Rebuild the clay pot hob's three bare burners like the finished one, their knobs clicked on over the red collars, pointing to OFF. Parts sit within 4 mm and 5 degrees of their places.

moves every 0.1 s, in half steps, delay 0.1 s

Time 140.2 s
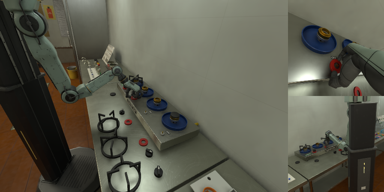C529 R486632474500600500600500492027t522524629i522588630m508554576r487551567e384605436

R500506500
hold
hold
Rt500504499i500495499
R498498500t500499500i500499500
R498496500i500501500
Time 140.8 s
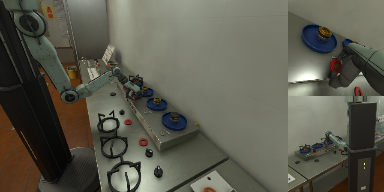C529 R486632474500600500600500491029t522523629i522589630m508554576r487551567e383605436

R500492500
R502490500t500499500
R500490500t500498500i500501501
R500494500t499495506i498504507m500500501r500500501
Rt496493510i497507511m500499506r500498506
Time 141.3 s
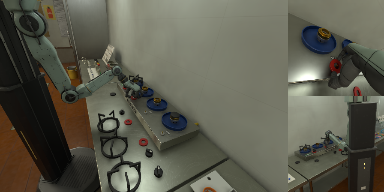C529 R486630474500600500600500492035t521519633i521593635m508554577r487551568e384605436

Rt497496507i498504507m500498509r500497508
Rt497499503m500498509r500497508
R498502500i500503501m500500507r500499506
R494486504r500500504
R485468513500502502500t501500501
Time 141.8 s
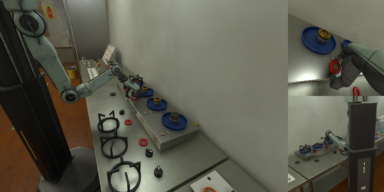C529 R485628475500600500600500491038t518517639i520596640m508553588r487548579e384605436

R466456529500506500500t502500500m500500501
R448460545500508500500i500499500r500500501
R431480560500508500500
R422500569498510500500
R418512571498510502500
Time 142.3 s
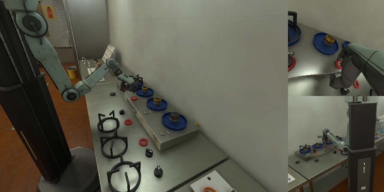C529 R470622488501600500599499484038t519517639i520596640m508552589r487548580e381605439

R418516569500508502500
R420516569500508502500
R420516571500508502500
R420520571500508502500
R421526567500508502500
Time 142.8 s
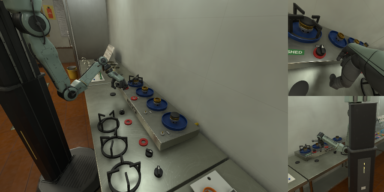C529 R446627509501600500597499475038t519517639i520596640m508552589r487548580e376605444

R429532562500506502500
R438534553502504502500
R453532540502504502500
R470528527
R483520513
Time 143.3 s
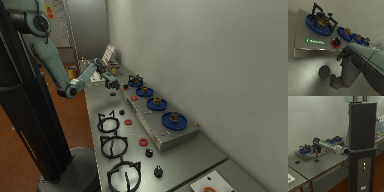C529 R432635520501600500596499471038t519517639i520596640m508552589r487548580e374604448

R493514507500500502500
hold
R500502500
hold
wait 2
R500510502
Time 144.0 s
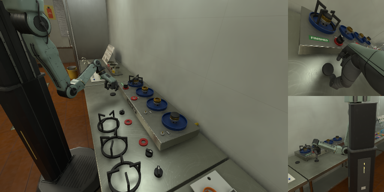C529 R432636521500600500596500471038t519517639i520596640m508552589r487548580e374604448

R503522506
R503534508
R503540508
R502538504
R500530502
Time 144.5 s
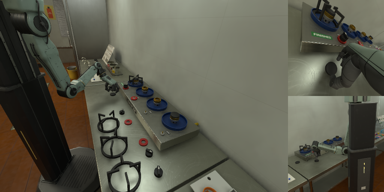C529 R432644523500600500596500471038t519517639i520596640m508552589r487548580e374604448

R500522500
R500518500
R500512500
R500510500t501502497i500499497
R500516500t503505492i502495492
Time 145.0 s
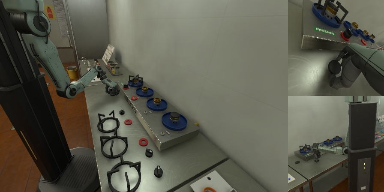C529 R432649523500600500596500471037t519518637i520596639m508552589r487548580e374604447

R500520500t502505492i502495492
R500516500t502504494i502495494
R500512500t500501502i500497501
R498510500t500506502i501492501m500500497r500501497
Rt500512501i501486499m500500496r500500496
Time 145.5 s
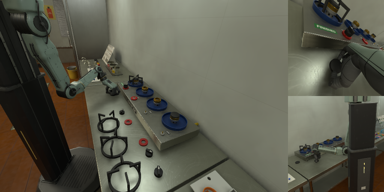C529 R433651523501600500596500471030t522522631i521591632m508552588r487548579e373604447

Rt500514499i502485497m500500496
Rt501515497i503485495m500500496r500500497
Ri502485495m500500496r500500497
R500512498m500500496r500500497
R500508498t501514497i502486496m500500496r500501497
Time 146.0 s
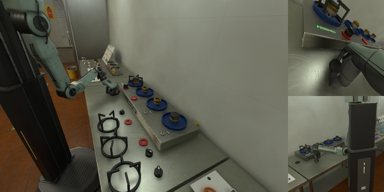C529 R432651523500600500596500471029t521523631i522590631m508553581r487548573e374604447

R500490498m500500496r500501497
R502468498
R510436497m500501497r500501497
R518414494
R529404491500496500500
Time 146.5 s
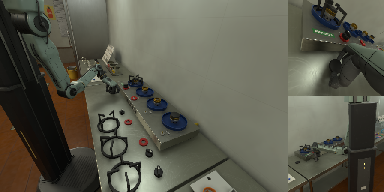C529 R434641522500600500596500471029t521523631i522590631m508553576r487550569e375604449

R543406488500494500500t501515496r500502499
R561416483500494500500
R574432478498492500500
R588452474498490500500
R596468474500488498500
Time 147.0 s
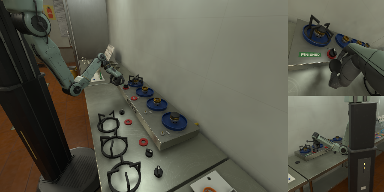C529 R450619518499600500598501478030t521523631i522590631m508554576r487552568e383601454

R602480471500486498500
R602486471500484498500
R602490469502484498500
R604490469502484498500
R602490471500482498500
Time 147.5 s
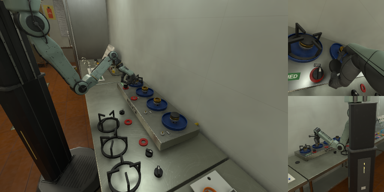C529 R478614510499600500600501492030t521523631i522590631m508554576r487552568e396598455

R602490473500480498500
R594492474502482498500
R582494475502484498500
R563502483502488498500
R543510488502492498500
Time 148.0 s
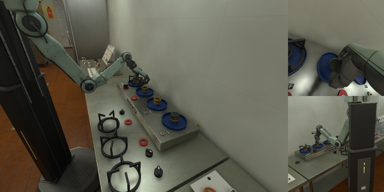C529 R503612502499600500600501509030t521523631i522590631m508554576r487552568e410593454

R524512494500494498500
R510510499
hold
R500502500
hold
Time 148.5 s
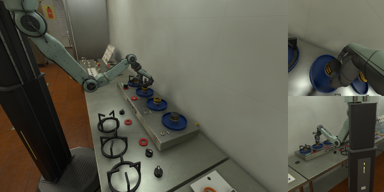C529 R508615501500600500599500513030t521523631i522590631m508554576r487552568e411593453

hold
R498500500
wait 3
R500504500
R500510500
R498514500
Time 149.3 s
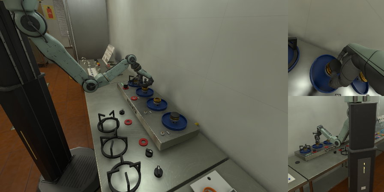C529 R508616501500600500599500512030t521523631i522590631m508554576r487552568e411593453

R498514500
R500514500
R500512500
hold
R500502500
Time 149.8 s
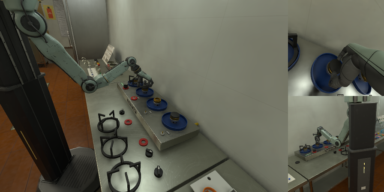C529 R508619501500600500599500512029t521523631i522590631m508554576r487552568e410594452

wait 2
Rt501511497i501490498
R500498498t500504499i500496499
R500494498t500500501i500500501
R500492500t500499502i500500502
R500490500t498500502i500500502
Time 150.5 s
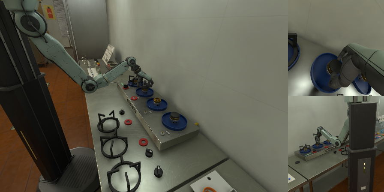C529 R508618501500600500599500512032t521521633i521591633m508554576r487552568e410593452

R500490500t497500502i500501502
R500494500t499497506i499503506
Rt500497505i499503506m500499503r500499502
Ri499502504m500499507r500497507
Rt500498501i499501501m500498509r500497508
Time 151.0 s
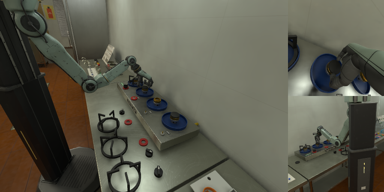C529 R508617501500600500599500512036t519518639i520595640m508553579r487550571e410593453

R498496502m500500507r500498507
R493482509500498500500m500500506r500499505
R485466517500494500500
R471462539500488500500m500500503r500500502
R457466560500484500500
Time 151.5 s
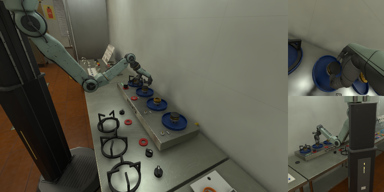C529 R503610507500600500598500519038t519517639i520595640m508552589r487548579e410592455

R444476573500480500500
R439484581500478500500
R437488584500476502500
R437488584500476502500
R437488584500476500500
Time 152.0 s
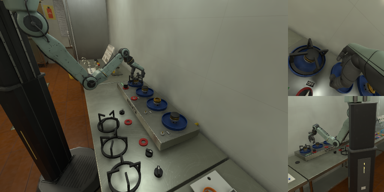C529 R486606530500600499592500540038t519517639i520595640m508552589r487548580e406592462

R437488586502476500500
R435492586502476502500
R435500584500476502500
R439514581500478502500
R441528579502478500500
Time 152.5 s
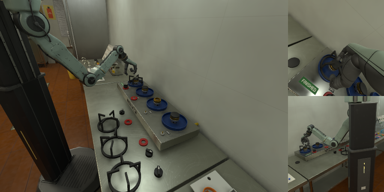C529 R470606551500600499582501557038t519517639i520595640m508552589r487548580e401590471

R442542575502480500500
R446554571502482500500
R451566566502482500500
R455572560502484500500
R460572554502486500500
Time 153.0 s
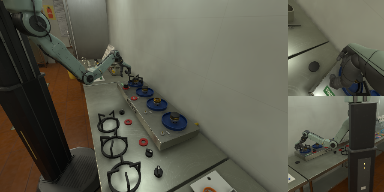C529 R456622571500600499570500571038t519517639i520595640m508552589r487548580e395590476

R468566545502490500500
R476554530502492500500
R485542517
R493528509502498500500
R498516504
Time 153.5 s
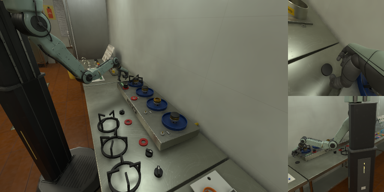C529 R449636579500600500565500576038t519517639i520595640m508552589r487548580e393589478

hold
R500502500
hold
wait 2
R500510500
R496522502
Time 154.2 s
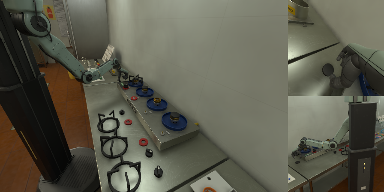C529 R449637579500600500566500576038t519517639i520595640m508552589r487548580e393589478

R494534504
R494540504
R496538502
R498532500
R500524500
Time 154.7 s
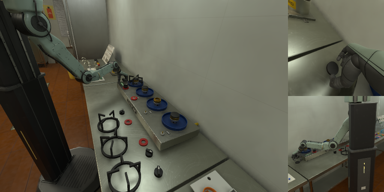C529 R448647580500600500565500576038t519517639i520595640m508552589r487548580e393589478

R500516500
R500510500
R500512498t501502497i500499497
R500516500t503505492i502496492
R500520500t503505492i502496492
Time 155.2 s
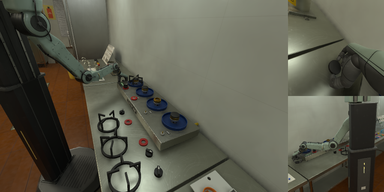C529 R448649580500600500566500576036t519518637i520594638m508552589r487548580e393589478

R500518500t502504494i501496494
R500514498t500501502i500498501
Rt500506502i501492501m500500497r500500497
Rt500512501i502486499m500499496r500500496
Rt500515499i502485497m500500496
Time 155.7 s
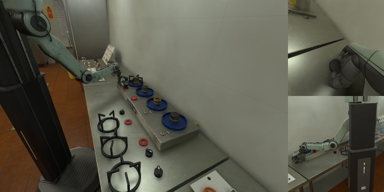C529 R448650580501600501566499575030t522522632i521591633m508552588r487548578e393589478

Rt500515497i502485495m500500496r500500497
Rt501515496i502486495m500500496r500500497
Rm500500496r500500497
R500510498t501515497m500500496r500501497
R500492496m500500496r500501497
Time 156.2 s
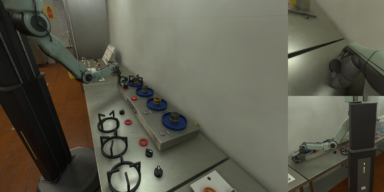C529 R448651580500600500566499575029t521522631i522589632m508552580r487549572e393589478

R501470494
R507438491m500501498r500501497
R511414485
R516404475500502502500
R523404466m500501499r500502499
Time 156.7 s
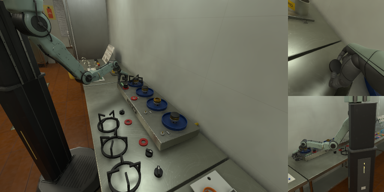C529 R450634576500600501566500575030t521522632i522589632m508553577r487550568e393590476

R530412455498502500500
R536418447498504500500
R537420441500504500500
R541424438500504500500
R546440430498506502500
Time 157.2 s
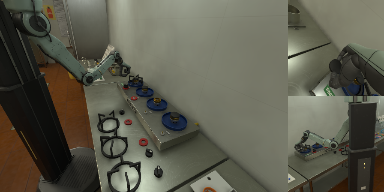C529 R460612562501600501569499573030t521522632i522589632m508554576r487552568e398591472

R552460421498506502500
R555480415498508500500
R557492413498508500500
R559498411498508500500
R557500411500510500500
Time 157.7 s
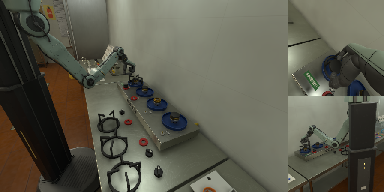C529 R475606539500600500573500568030t521522632i522589632m508554576r487552568e403593463

R557500413500510500500
R557500415498508500500
R557504413498510500500
R555504413500510500500
R555504413500510500500
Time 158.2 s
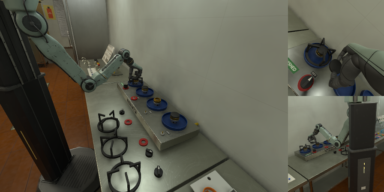C529 R491607515500600501579500561030t521522632i522589632m508554576r487552568e408594453

R557504413498510500500
R557506413498510498500
R557506415500510498500
R555506415500510500500
R555504413498510500500
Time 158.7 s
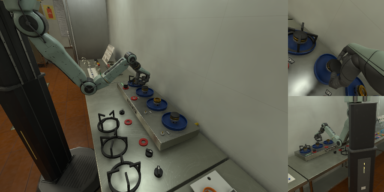C529 R505609493500600501584500554030t521522632i522589632m508554576r487552568e413594444

R555504413498508500500
R557504413500508498500
R557504413500510498500
R555504415500508500500
R552504421500506500500
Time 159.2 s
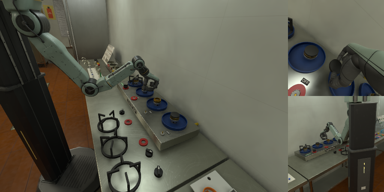C529 R522611467499600501589500546030t521522632i522589632m508554576r487552568e421590436

R544506430498506498500
R534510447498506498500
R521516466
R513514483
R505510492
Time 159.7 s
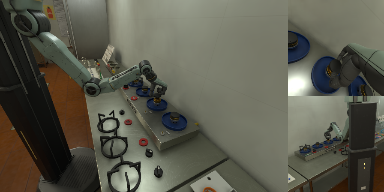C529 R530614454499600500590501543030t521522632i522589632m508554576r487552568e426588431

hold
R498502500
hold
hold
R500498500
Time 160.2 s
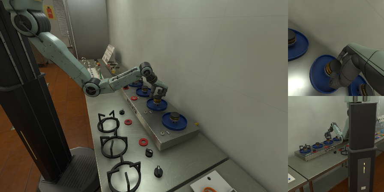C529 R531615453500600500590500543030t521522632i522589632m508554576r487552568e425588431

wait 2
R500504500
R500508502
R498514502
R498516500
R500514500t502516496i502487497
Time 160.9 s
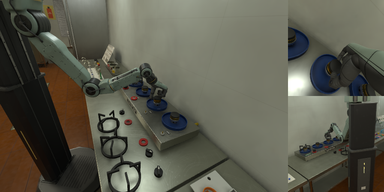C529 R531618453500600500590500543030t521522632i522589632m508554576r487552568e424589431

R500508500
R500506500
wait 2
Rt501511497i502490497
R500498500t500504499i500496499
R500494500t500500501i500500501
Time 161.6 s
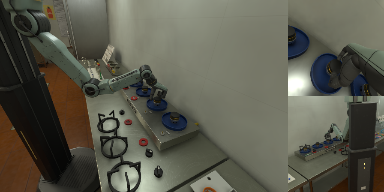C529 R531619453500600500590500543030t522522631i522590633m508554576r487552568e424589431

R500492500t500499502i500500502
R500490500t498500502i499500502
R500490500t498500503i499500503
R500494500t497497506i499503506
Rt500498504m500500501r500499501
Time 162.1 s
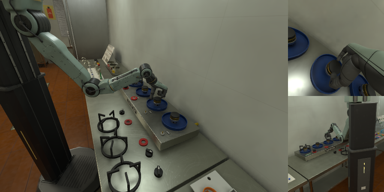C529 R531617453500600500590500543035t519519638i520594639m508554576r487552568e425588431

Rt500498502i499502502m500499506r500498505
Rt501498501i500501500m500498509r500497508
R498496498t500498500m500499509r500497508
R492482495500504500500i500501500m500500506r500499506
R483468489500508500500m500501504r500500504
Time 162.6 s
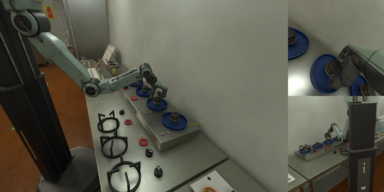C529 R530615453500600500591500541038t520517639i520595640m508552588r487548578e424589431

R462464477500514500500
R441470465500520500500
R426488456500528502500
R418510451500532502500
R417528449500532502500
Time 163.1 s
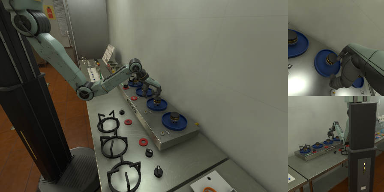C529 R514611443501600501598499521038t520517638i520595640m508553589r487549579e411597429

R420538451498530502500
R420542453498532502500
R420544453500532502500
R422546452500532502500
R426550454498532502500
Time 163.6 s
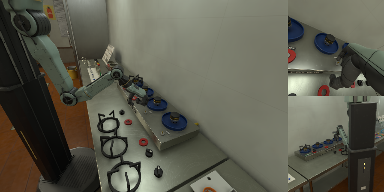C529 R492622430500600501600500491038t520517638i520595640m508553589r487549579e385605427

R436552461498528500500
R447554468498524500500
R462548477498516502500
R479540486500510502500
R489528493
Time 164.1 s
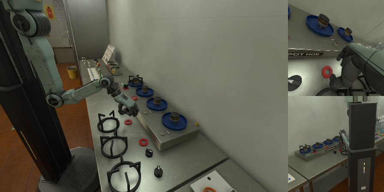C529 R479635422500600501596500472038t520517638i520595640m508553589r487549579e368607427

R496514498500502500500
R498506500
hold
hold
hold
R500510502
